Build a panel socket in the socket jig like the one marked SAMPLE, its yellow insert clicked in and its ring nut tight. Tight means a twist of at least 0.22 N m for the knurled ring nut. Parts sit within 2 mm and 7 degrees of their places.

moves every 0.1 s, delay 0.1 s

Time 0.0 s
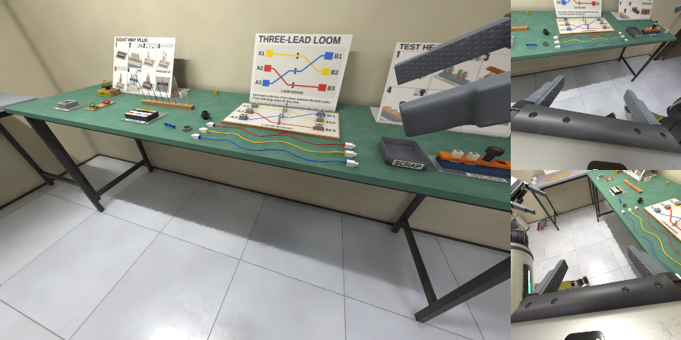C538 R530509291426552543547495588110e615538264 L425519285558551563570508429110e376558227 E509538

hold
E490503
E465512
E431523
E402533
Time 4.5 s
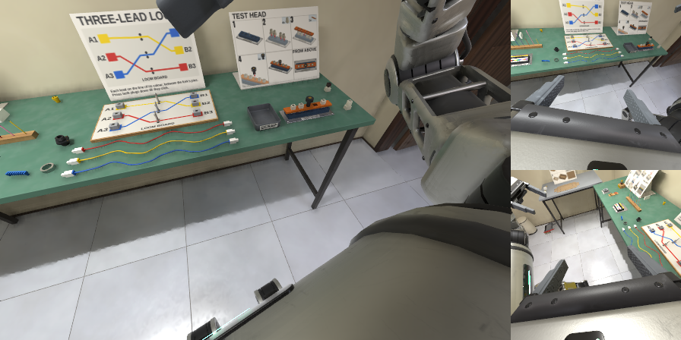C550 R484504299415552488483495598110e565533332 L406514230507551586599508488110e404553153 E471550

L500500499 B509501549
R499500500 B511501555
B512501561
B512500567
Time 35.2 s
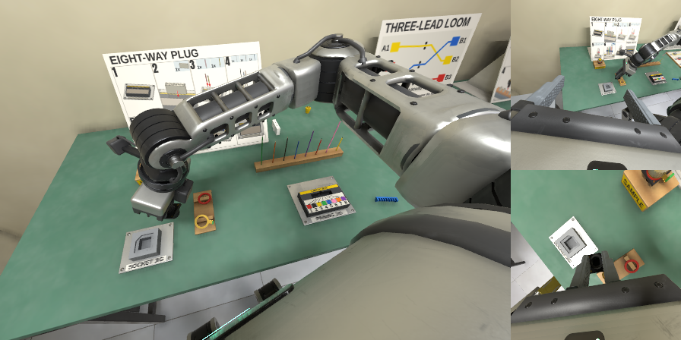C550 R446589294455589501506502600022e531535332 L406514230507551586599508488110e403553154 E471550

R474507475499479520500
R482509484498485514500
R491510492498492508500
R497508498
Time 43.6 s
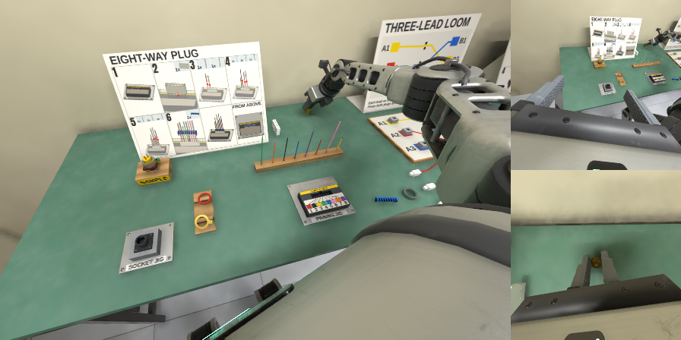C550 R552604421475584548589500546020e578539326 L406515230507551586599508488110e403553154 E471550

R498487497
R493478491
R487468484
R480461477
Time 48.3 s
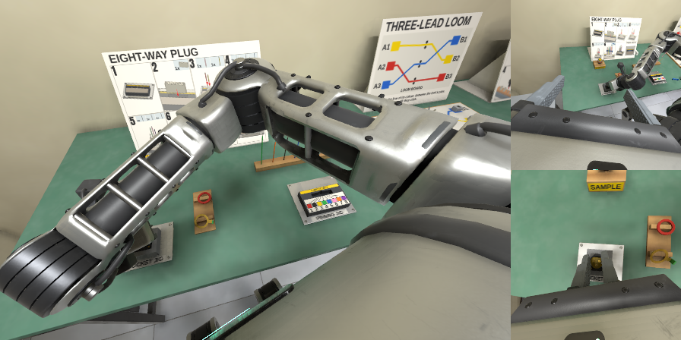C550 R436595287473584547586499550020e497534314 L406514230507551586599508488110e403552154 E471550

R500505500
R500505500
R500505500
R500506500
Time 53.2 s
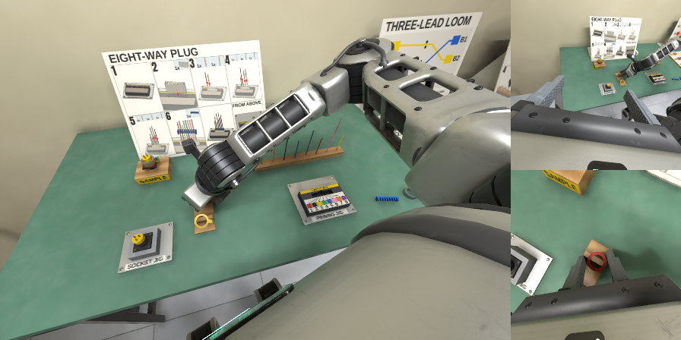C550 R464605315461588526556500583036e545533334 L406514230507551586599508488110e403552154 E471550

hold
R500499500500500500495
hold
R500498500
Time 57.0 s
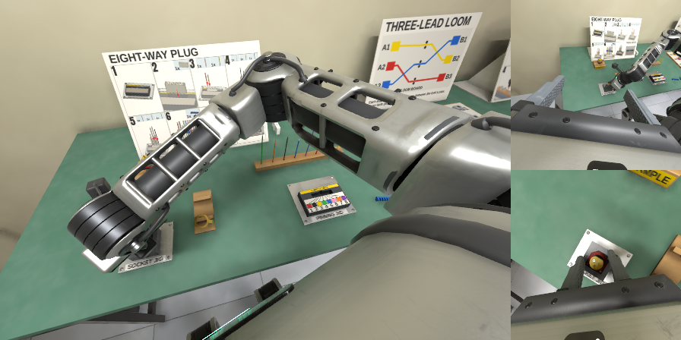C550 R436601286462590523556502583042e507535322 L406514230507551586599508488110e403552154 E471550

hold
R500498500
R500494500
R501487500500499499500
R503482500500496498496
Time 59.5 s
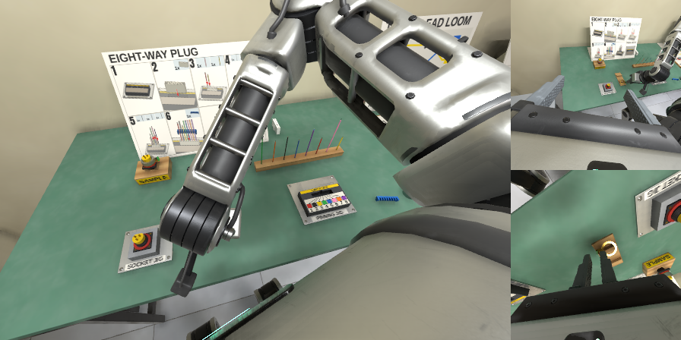C550 R475598293486592537401486497017e516513326 L406514230507551586599508488110e403552154 E471550

hold
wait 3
R499502501
R498505502500501501500
R498509504
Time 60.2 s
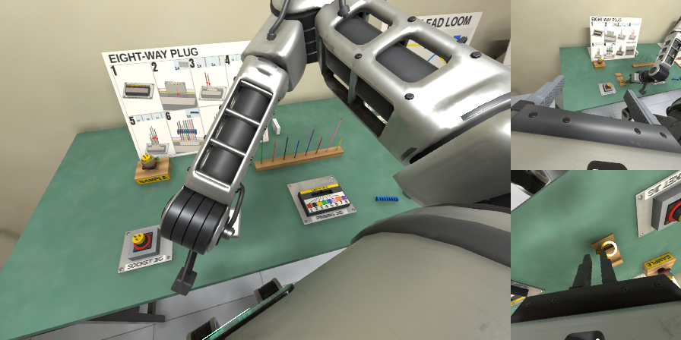C550 R475599294486592537401485498017e516514327 L406514230507551586599508488110e403552154 E471550

R498512505499500501500
R497513505
R497513505
R498510504
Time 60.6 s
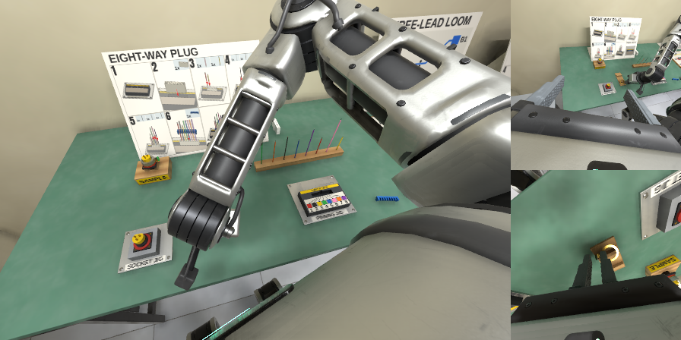C550 R473604296485592537401485498017e517517327 L406514230507551586599508488110e403552154 E471550

R499506503
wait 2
R500500500
hold
R500500500500500500484
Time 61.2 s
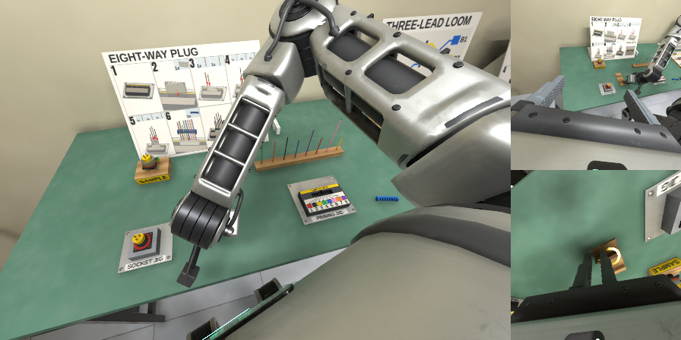C550 R473606297485592537401484498017e517518327 L406514230507551586599508488110e403552154 E471550

hold
hold
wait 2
R500496500
R498492499
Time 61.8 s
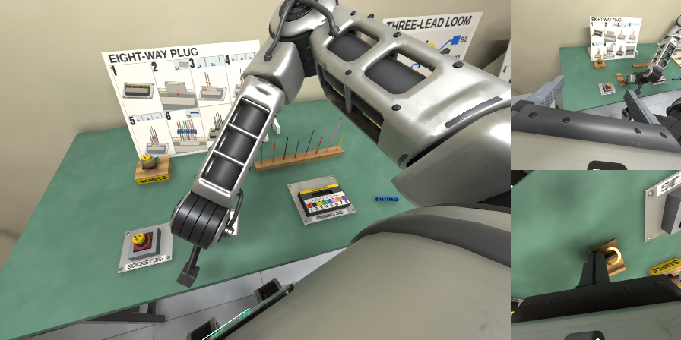C550 R473605297485592537401484498003e517518327 L406514230507551586599508488110e403552154 E471550

R491485497496498499500
R483480493491495497500
R471476489485491493500
R461475485479488491500
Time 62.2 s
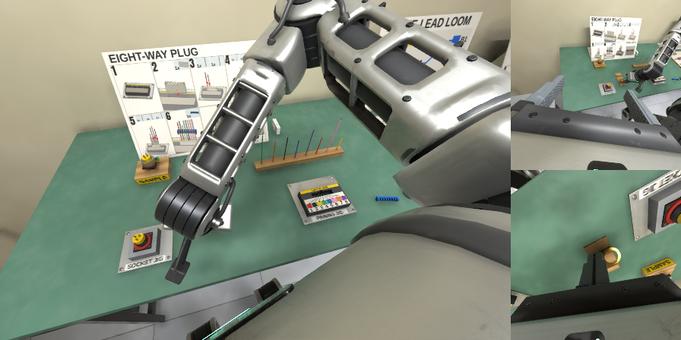C550 R466597294488596524401489492003e518513327 L406514230507551586599508488110e403552154 E471550

R455478483476487490500
R456484482476486490500
R464493485481488491500
R475500489486492494500
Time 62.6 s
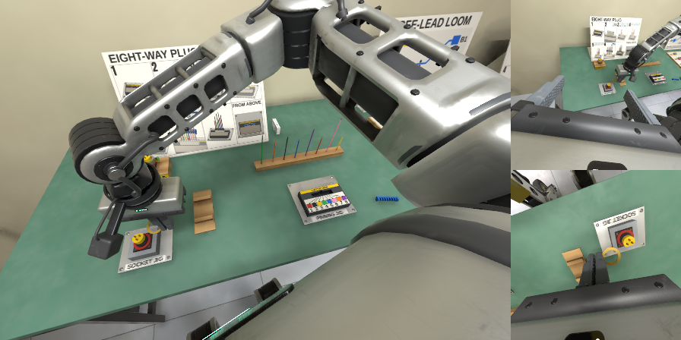C550 R449590288499600493403498478003e510518324 L406514230507551586599508488110e403552154 E471550

R487505494492496497500
R495506498
R499504500500499500500
hold
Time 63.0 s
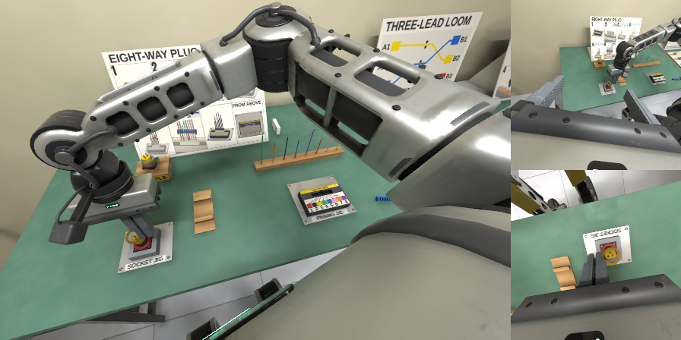C550 R444592285505598483404500472003e507522322 L406514230507551586599508488110e403552154 E471550

hold
R501501500499500499500
R501503500
R500505500498500498500
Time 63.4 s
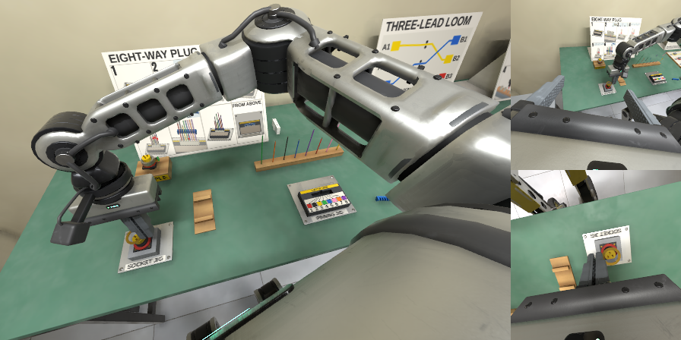C550 R445592285505598482404500472003e507523322 L406514230507551586599508488110e403552154 E471550

R500507500497500498500
R500509500
R500511501
R500511500
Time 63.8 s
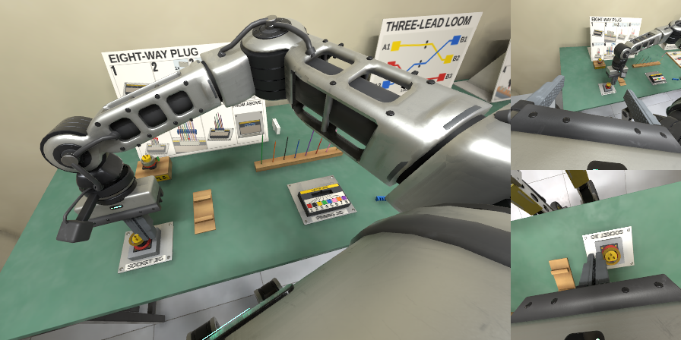C550 R445596285507598479404501472003e506526322 L406514230507551586599508488110e403552154 E471550

R500510500
R500507500
R500504500
R500502500
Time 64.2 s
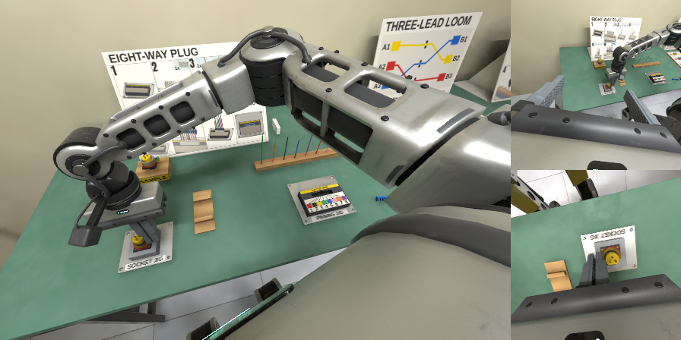C550 R445600285507598479404501472003e506527322 L406514230507551586599508488110e403552154 E471550

R500501500500500499500
hold
hold
R500501500500500500514
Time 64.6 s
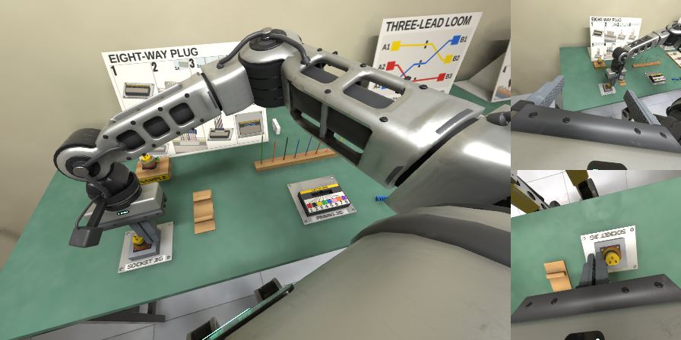C550 R445600285508598480404502472003e505528322 L406514230507551586599508488110e403552154 E471550

R500501500500500500506
hold
hold
R500499500
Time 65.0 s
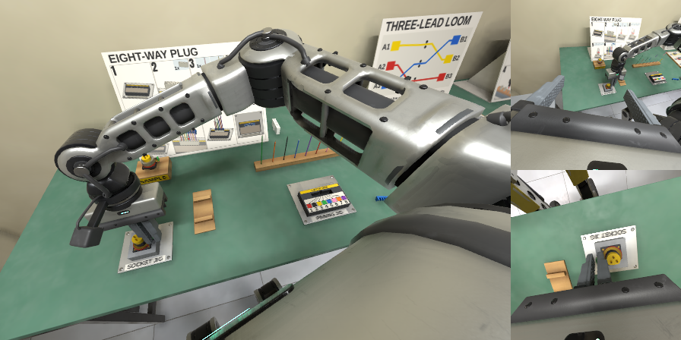C550 R445600285508598480404502472007e505528322 L406514230507551586599508488110e403552154 E471550

R500496500
R501491501
R504484502499500502500
R508477504498499505504
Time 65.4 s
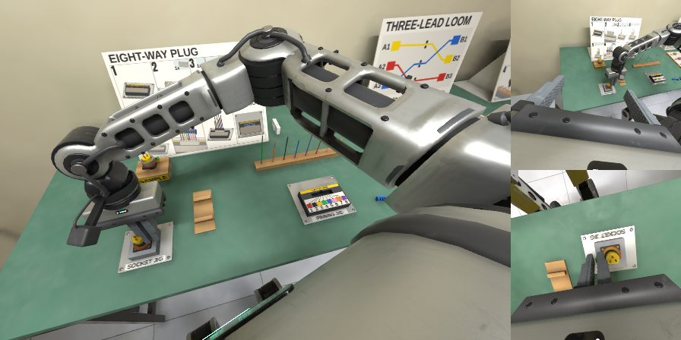C550 R445596286507598479404501472007e507526323 L406514230507551586599508488110e403552154 E471550

R518471508497498510500
R528468513495497514507
R539469517494496517500e574489524
R547472520494497518505
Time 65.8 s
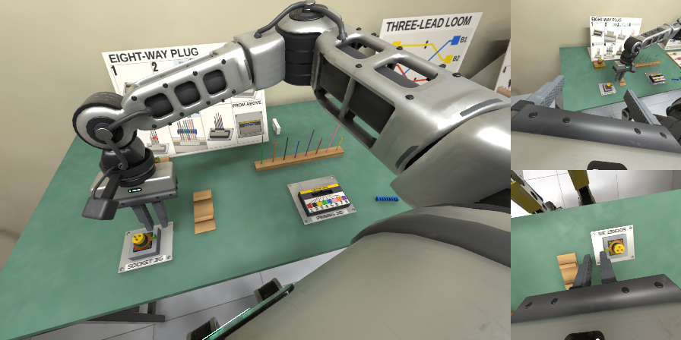C550 R457583291489596473407480469016e530520332 L406514230507551586599508488110e403552154 E471550

R553477521494498515500
R557481522495500511505
R560486522496502507500
R561490521497503503506
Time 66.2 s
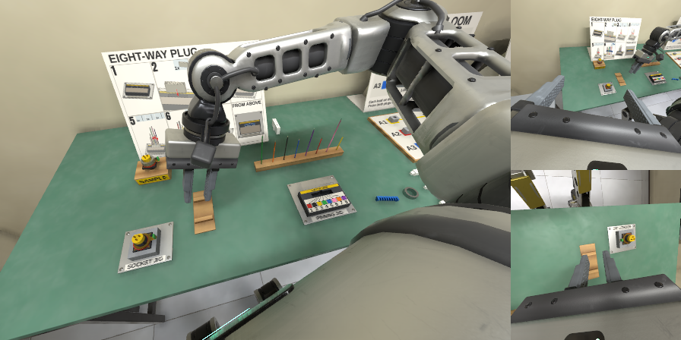C550 R481574300471590467413461471026e568522331 L406514230507551586599508488110e403552154 E471550

R563493520498505500500e570502469
R564494519498507498505e565501462
R565496518498510496500e560504456
R565499517498512495506
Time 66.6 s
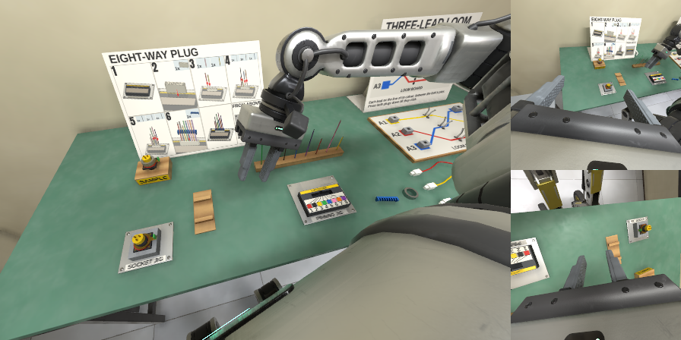C550 R504572308468589468411460479037e597524315 L406514230507551586599508488110e403552154 E471550

R566500516498514493500
R567501515498516492505
R567503513499518491500
R568505512499520489503
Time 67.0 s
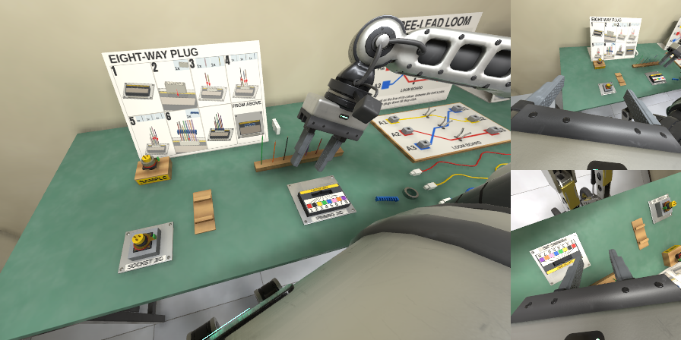C550 R533572314469591473405468500048e614527292 L406514230507551586599508488110e403552154 E471550

R569507511499523488500e517508451
R569509509500525488500e514509450
R568511507501528488500
R568514506501530487500
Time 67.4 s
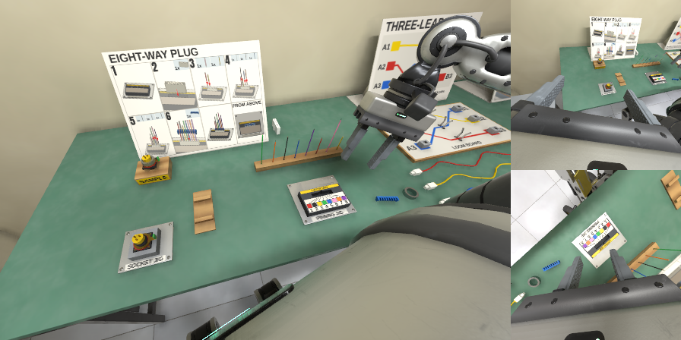C550 R565575319477596484409484539051e620530270 L406514230507551586599508488110e403552154 E471550

R567520505501532487500e503500460
R565525503502532487504e500499467
R560531501502532487500e499499472
R554535500503530488497
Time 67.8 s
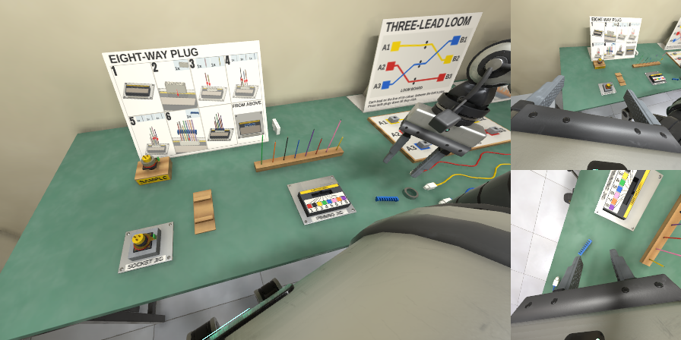C550 R589584320488599494431496572055e621530255 L406514230507551586599508488110e403552154 E471550

R543534499503524490500
R531530499502518493500
R518521499501511496500
R508512500500505497500
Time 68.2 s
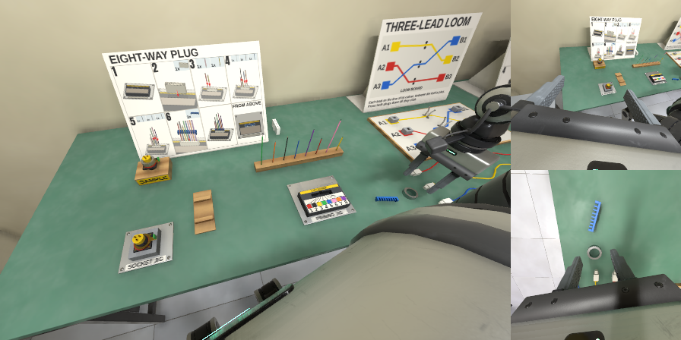C550 R605597320498600499457500590052e621529251 L406514230507551586599508488110e403552154 E471550

R503505500
R501502500
hold
hold
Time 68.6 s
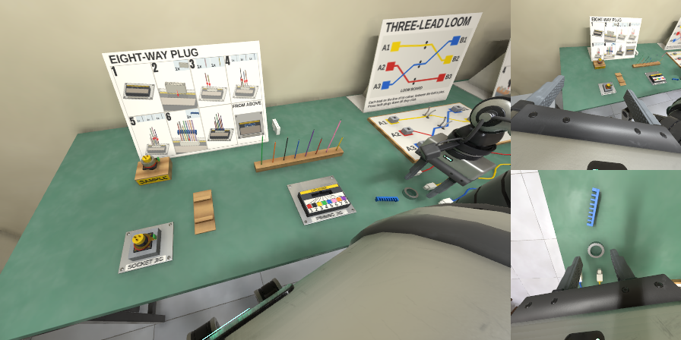C550 R606599320500600499459501591052e621529251 L406514230507551586599508488110e403552154 E471550

R500502500e500504498
R500505500501500500500
R500509500
R499512500
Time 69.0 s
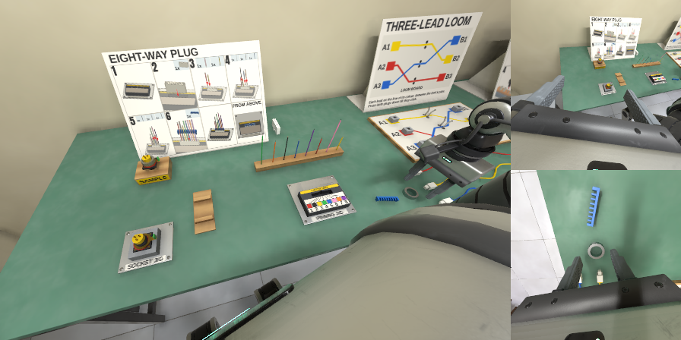C550 R606601319500600500459500591052e621530251 L406514230507551586599508488110e403552154 E471550

R500514500
R500513500
R500509500
R500506501
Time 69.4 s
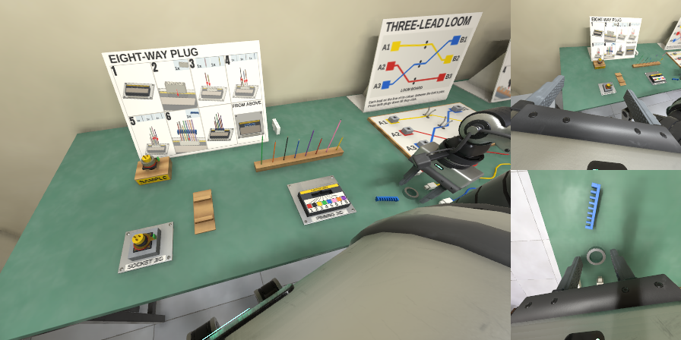C550 R606607319500600500459500591052e621530252 L406514230507551586599508488110e403552154 E471550

hold
R500501500
hold
hold
R500500500500500500460
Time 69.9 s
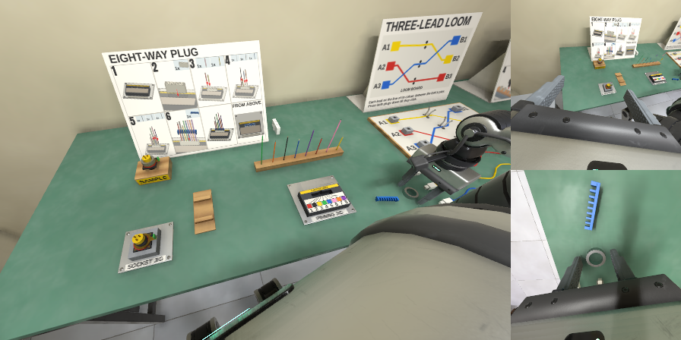C550 R606607320500600500459500591052e621530253 L406514230507551586599508488110e403552154 E471550

R500500500500500501460
R500500500500500500460
R500500500500500500490
R499498500500500500490
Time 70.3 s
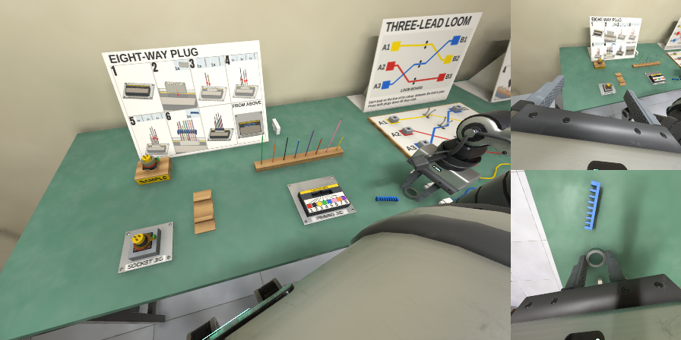C550 R606607320500600500459500591033e621530252 L406514230507551586599508488110e403552154 E471550

R499494500500500500490
R494488501499495499500e500501501
R486481502498488497500
R474476504497479495500
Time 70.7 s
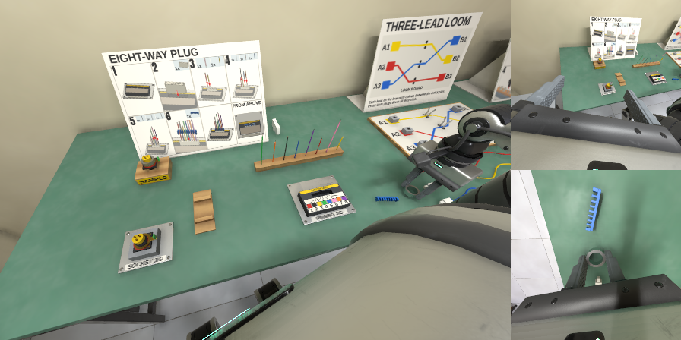C550 R602601320503600499448503586033e621530253 L406514230507551586599508488110e403552154 E471550

R463472506495470493500
R452472507494464493500e499496542
R445476507493462493500e496500552
R440481507493464495500e491500561
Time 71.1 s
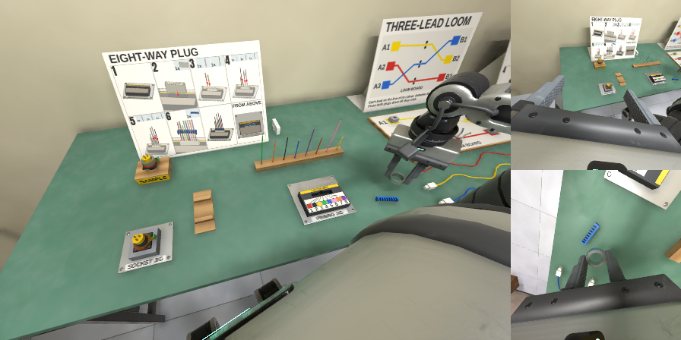C550 R580590323516599495413516547033e621528270 L406514230507551586599508488110e403552154 E471550

R437487506493468497500e483499566
R435492504494471498500e475500568
R435494503494473500500
R434496501494474501500
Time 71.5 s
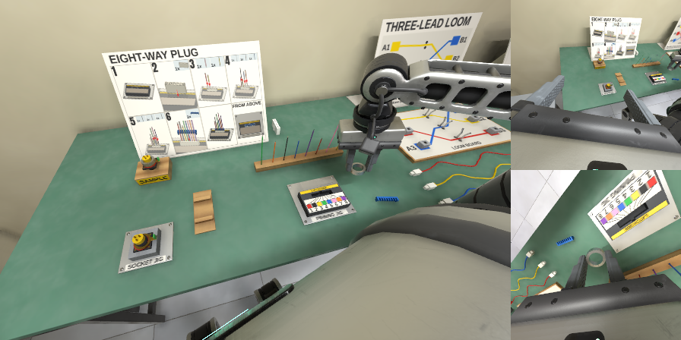C550 R556586325521598494403521509033e610527299 L406514230507551586599508488110e403552154 E471550

R433497499495474502500
R433499496495475502500
R433500494495475503500
R433500492496476504500e442500538
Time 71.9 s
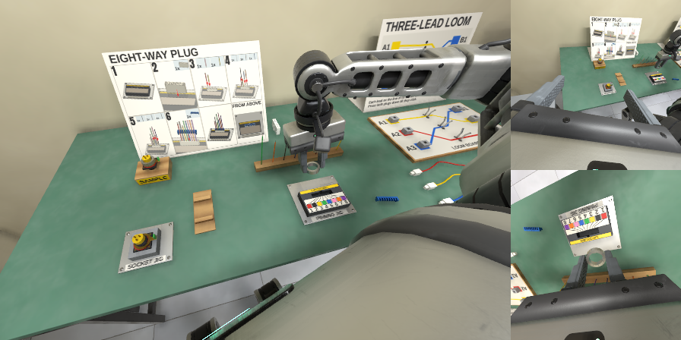C550 R523586323520598494408517466033e587527322 L406514230506551586599508488110e403552154 E471550

R434500489496476505500e439497531
R434500485497476505500
R435500482497476505500
R436501479497476505500
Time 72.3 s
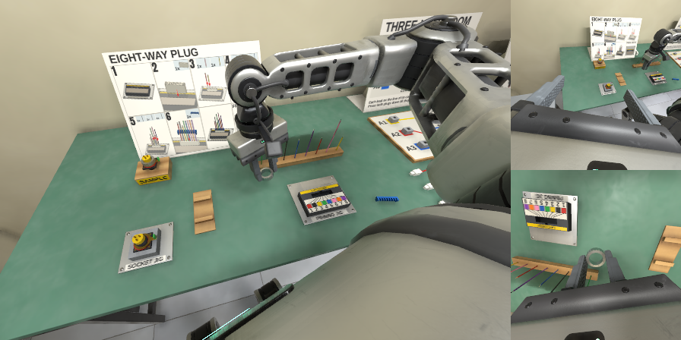C550 R499586317517598496422511438033e560527333 L406514230506551586599508488110e403552154 E471550

R436501477498477506500
R437500475499477506500
R439501472499477506500
R440502469499477506500
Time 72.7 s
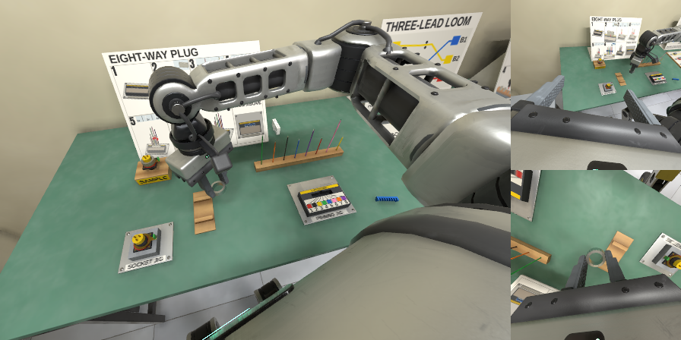C550 R469586304510599498452503413033e533529333 L406514230506551586599508488110e403552154 E471550

R441502467499478507500
R443502467500478507500
R446504468501480506500
R455507472501483505500
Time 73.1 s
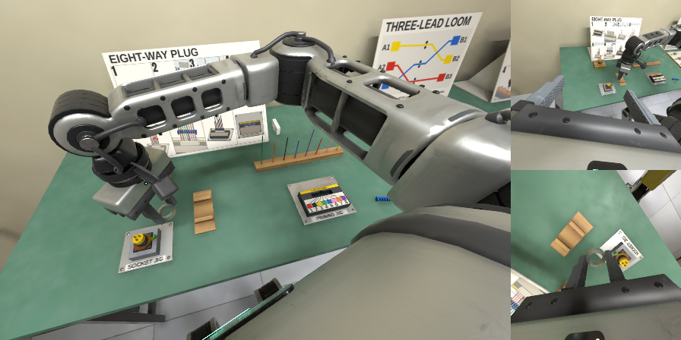C550 R447587291503600500478500403033e510531324 L406514230506551586599508488110e403552154 E471550

R467510479500487504500
R480510488500492503500
R490509496
R497506500
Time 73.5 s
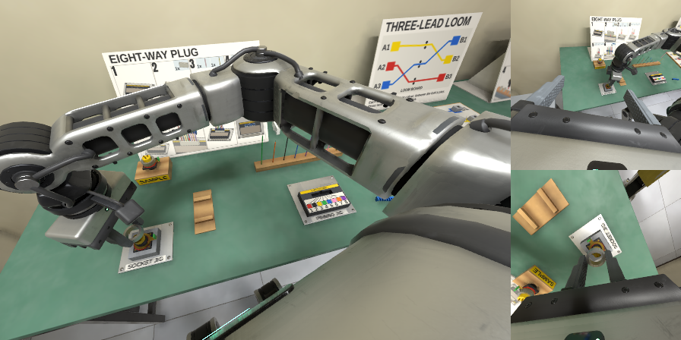C550 R438591285500600500491500400033e501533319 L406514230507551586599508488110e403552154 E471550

hold
R500501500
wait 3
R500502500
R500504500
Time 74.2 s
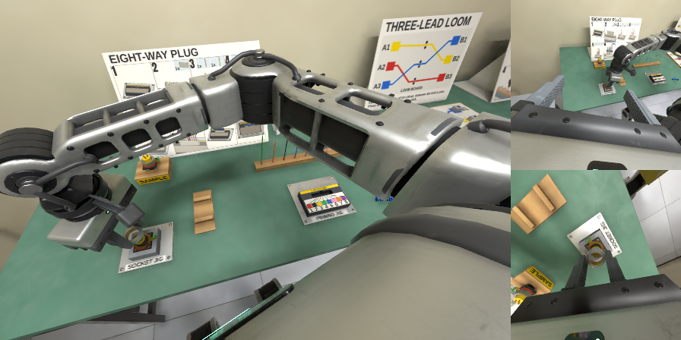C550 R437592285499600500491500400033e501533318 L406514230507551586599508488110e403552154 E471550

R500505500
R500505500
R500505500
R500506500
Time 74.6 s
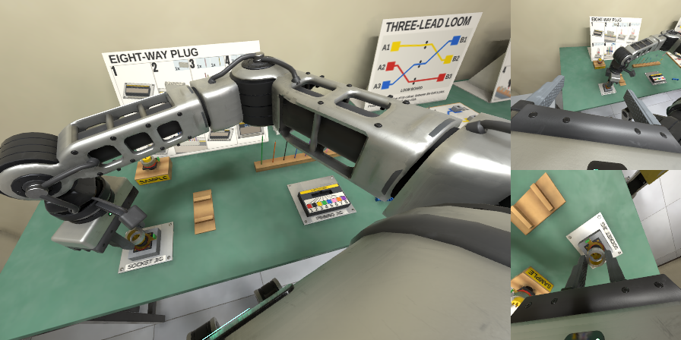C550 R437594285499600500491500400033e501535318 L406514230507551586599508488110e403552154 E471550

R500506500
R500506500
R500505500
R500505500
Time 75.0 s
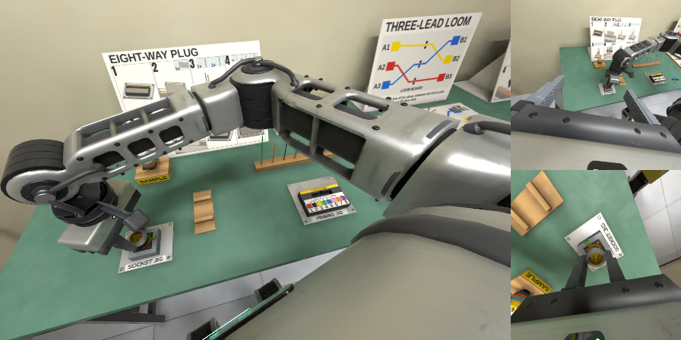C550 R437597285499600500491500400033e501536318 L406514230507551586599508488110e403552154 E471550

R500504500
R500503500
hold
R500500500
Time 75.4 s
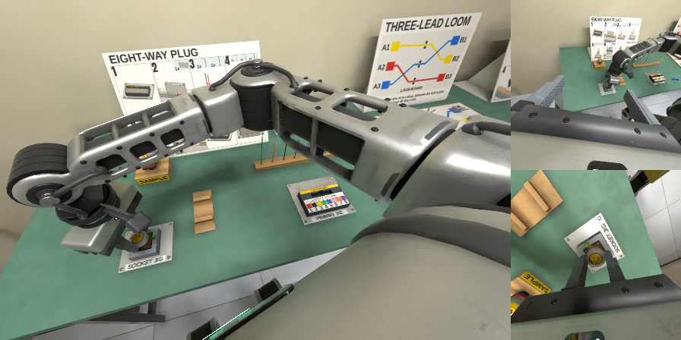C550 R437597285499600500491500400033e501536318 L406514230507551586599508488110e403552154 E471550

hold
hold
hold
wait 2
R500501500500524500500
